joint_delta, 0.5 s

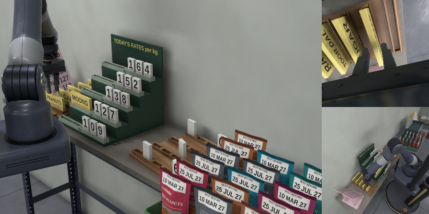R joints -68 49 81 0 50 140, 244 464 97, 0 2 -100, -95 -30 0, 27. Torso joints 498. Base. Camera -165 -1448 762, 40 84 -37, 90 -43 -2

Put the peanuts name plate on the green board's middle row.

R501531502502468498500 B500500500
